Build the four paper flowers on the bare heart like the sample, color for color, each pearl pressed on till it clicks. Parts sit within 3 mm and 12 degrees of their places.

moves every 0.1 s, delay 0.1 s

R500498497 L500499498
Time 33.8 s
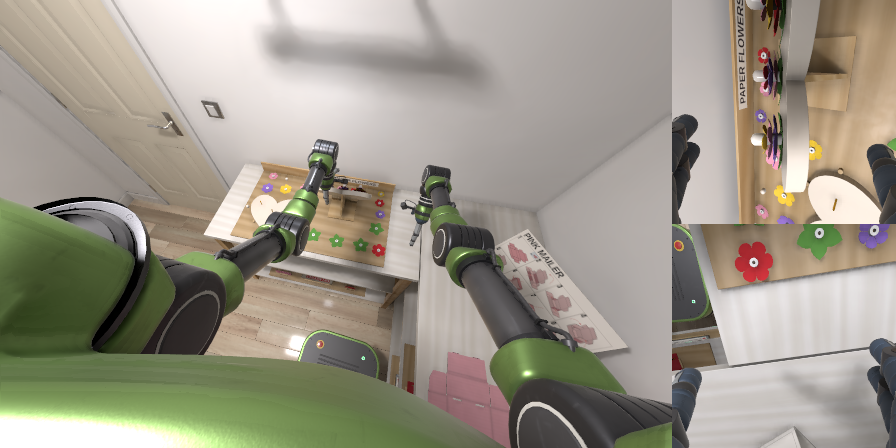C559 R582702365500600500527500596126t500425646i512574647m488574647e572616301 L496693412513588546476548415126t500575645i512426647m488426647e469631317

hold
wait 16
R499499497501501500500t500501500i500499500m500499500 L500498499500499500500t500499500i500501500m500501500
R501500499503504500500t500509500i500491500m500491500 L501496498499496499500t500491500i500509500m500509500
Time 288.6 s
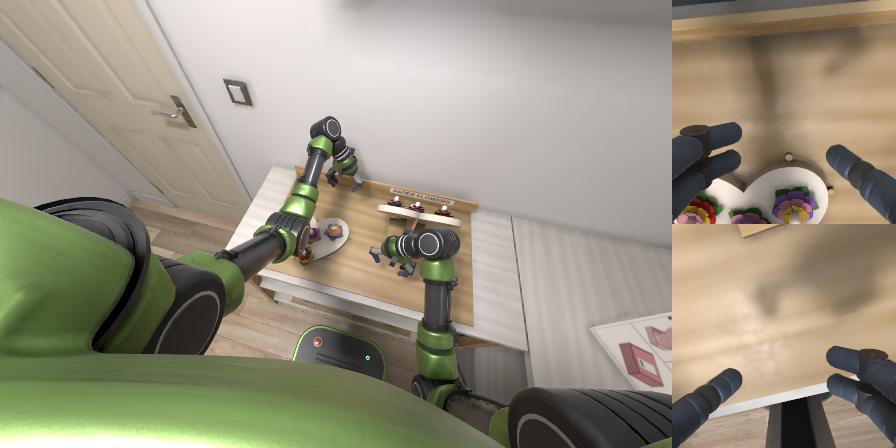C559 R545674313500600500590500457062t500460639i512539640m488539640e559655228 L509670392500600500590500457063t500540639i512461640m488461640e470631318

hold
hold
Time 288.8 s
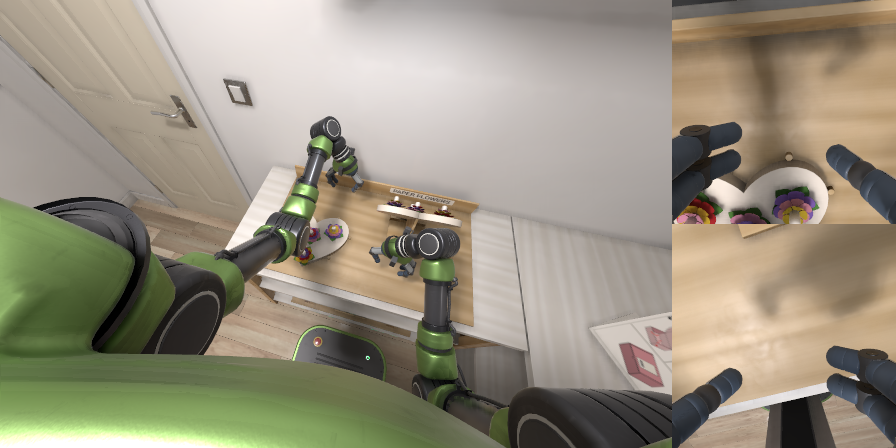C559 R545674313500600500590500457062t500460639i512539640m488539640e559655227 L509670392500600500590500457063t500540639i512461640m488461640e470631318

done
